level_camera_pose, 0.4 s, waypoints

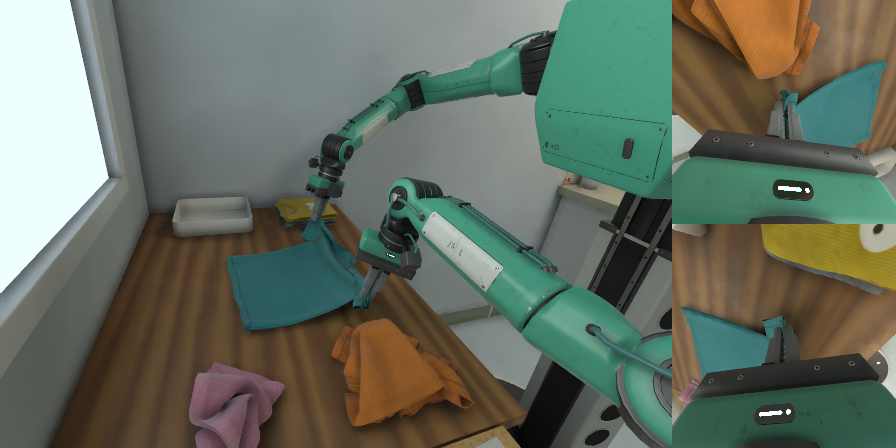R -28 375 875, -22 96 -15, 65 26 71, 3. L 94 375 518, -26 96 4, -95 -27 14, 4. Base. Camera 1227, 3 41 91, 100 -8 0
R493594469478596485565526571003 L523594380474596504405473514004 B500500500

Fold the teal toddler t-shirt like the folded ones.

R500598471483598491566518573000 L531598382481598503403481514001
